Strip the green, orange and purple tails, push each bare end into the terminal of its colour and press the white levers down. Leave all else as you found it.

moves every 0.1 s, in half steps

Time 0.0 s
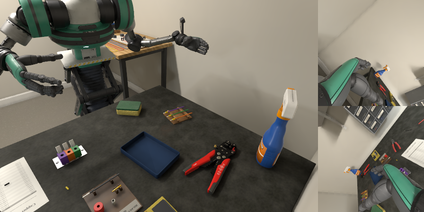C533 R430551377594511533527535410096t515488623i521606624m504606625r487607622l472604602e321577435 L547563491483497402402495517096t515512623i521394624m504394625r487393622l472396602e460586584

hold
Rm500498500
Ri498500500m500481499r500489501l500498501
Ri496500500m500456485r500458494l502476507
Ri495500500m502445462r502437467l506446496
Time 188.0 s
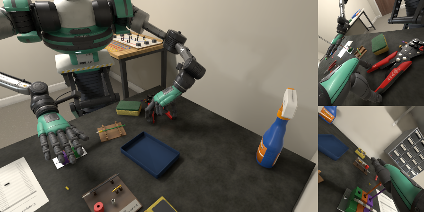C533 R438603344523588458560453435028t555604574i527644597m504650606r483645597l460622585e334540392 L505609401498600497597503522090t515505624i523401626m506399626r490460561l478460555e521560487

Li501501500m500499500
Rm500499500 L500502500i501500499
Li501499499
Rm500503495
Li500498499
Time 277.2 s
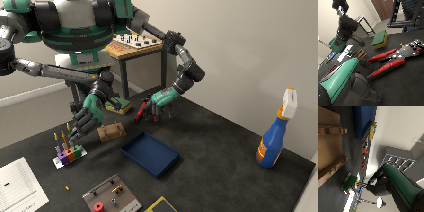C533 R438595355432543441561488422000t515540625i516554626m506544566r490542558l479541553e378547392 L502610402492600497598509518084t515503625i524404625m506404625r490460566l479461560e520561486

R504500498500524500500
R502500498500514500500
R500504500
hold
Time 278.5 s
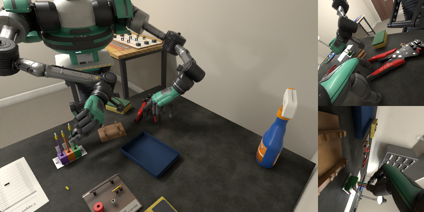C533 R439596356431543442559488420000t515540625i516554626m506544566r490542558l479541553e379547392 L502610402492600497598509518084t515503624i524404625m506404625r490460566l479461560e520561486

R494504505500460500500
R494506505500460500500
R494506505500460500500e447476487 Lt500500501
R494508503500464500500
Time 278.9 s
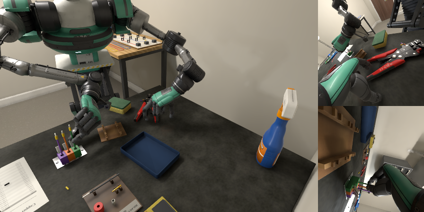C533 R438597356450543425579488440000t515540625i516554626m506544566r490542558l479541553e367543389 L502610402492600497598509518084t515503624i524404625m506404625r490460566l479461560e520561486

R496506502500474500500
R496506502500484500500
R498506500
R500506500
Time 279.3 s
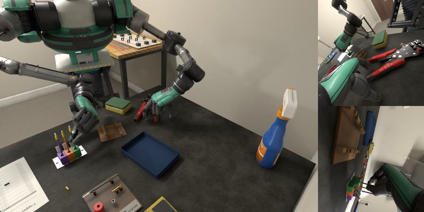C533 R438598356461543419587488452000t515540625i516554626m506544566r490542558l479541553e362541388 L502610402492600497598509518084t515503625i524404625m506404625r490460566l479461560e520561486

R500506500
Lt500500499
hold
hold
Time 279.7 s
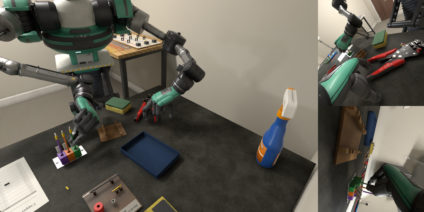C533 R438599356460543419586488451000t515540625i516554626m506544566r490542558l479541553e362542388 L502610402492600497598509518084t515503624i524404625m506404625r490460566l479461560e520561486

Rt502510496i502489496
Rt503516494i503483493 Lt501499500
Rt503521491i504478490m500500499l500501499
Rt503522491i504479491m500500498r500501498
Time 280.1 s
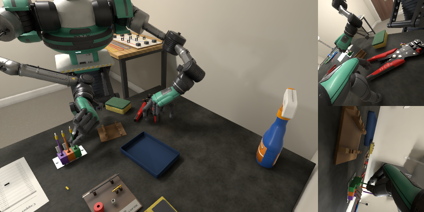C533 R438599356460543419586488451000t515540625i516553626m506545565r490542558l478541553e362542388 L502610402492600497598509518084t515503624i524404625m506404625r490460566l479461560e520561486

Rl500501498
Rm500500498 Lt501499501
hold
hold
R500500498
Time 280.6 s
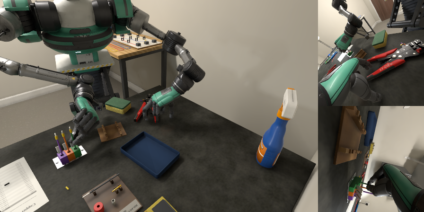C533 R438599356460543419586488451000t515540624i516553626m506545563r490543556l478542551e362542388 L502610402492600497598509518084t515503624i524404625m506404625r490460566l479461560e520561486

R500502496
R500504496
R500504500
R500506502 Lt500499500
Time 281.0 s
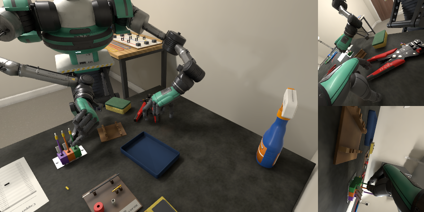C533 R438599355460543419586488451000t514541624i516553626m507545563r490543556l478542551e362542388 L502610402492600497598509518084t515503625i524404625m506404625r490460566l479461560e520561486

R500506500
R500506500
hold
Lt501498500
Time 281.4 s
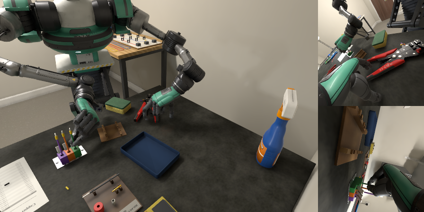C533 R438600355460543419586487451000t513541624i516554626m507545563r490543556l478542551e362542388 L502610402492600497598509518084t515503624i524404625m506404625r490460566l479461560e520561486

hold
Rt506520492
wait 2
R498502500
R498498500
R500496500 Lt501499501
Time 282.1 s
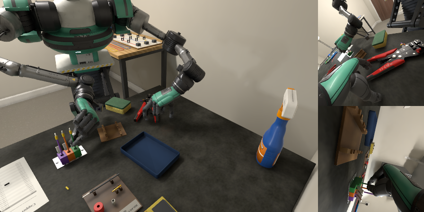C533 R438599356460543419586488451000t514541624i516553626m507545563r490543556l478542551e362542388 L502610402492600497598509518084t515502624i524404625m506404625r490460566l479461560e520561486

R500496500
R500494500
R500492500
hold
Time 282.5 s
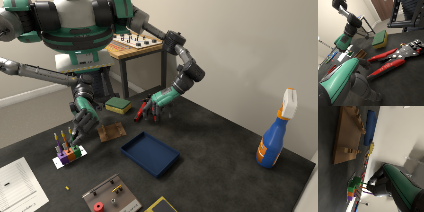C533 R438599356460543419586488451000t515540624i516553626m507545563r490543556l478542551e362542388 L502610402492600497598509518083t515502625i524404625m506404625r490460566l479461560e520561486

hold
hold
R500484500t505519493i504481492 Lt500500499
R500470500t504518493i503482492
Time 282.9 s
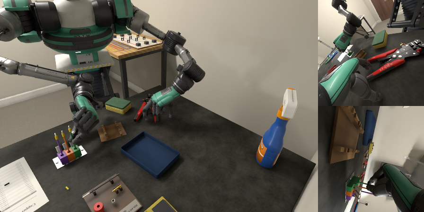C533 R438598356460543419586488451000t515540625i516553626m507545563r490543556l478542551e362541388 L502610402492600497598509518083t515502625i524404625m506404625r490460566l479461560e520561486

R500458498t504517494i503483493e491474495
R500452500t504516494i502484493e491470495
R500434500e485462495
R500414500t504515494i503485494e482458498
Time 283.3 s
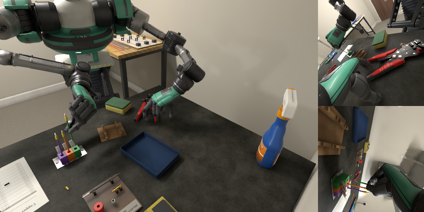C533 R438585355461543419587488451000t515540625i516553626m506545563r490543556l478542551e360536387 L502610402492600497598509518084t515502624i524404625m506404625r490460566l479461560e520561486

R500404498t504515495e480456498
R500406500e484458500
R500424500e490464501 Lt500500501
R502444500
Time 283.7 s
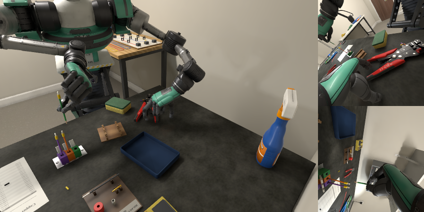C533 R438568355461543419587488451000t516540625i518553626m506545563r490543556l478542551e356527387 L502610402492600497598509518084t515503624i524404625m506404625r490460566l479461560e520561486

R500470500
R500492500
R500518500
R500542500
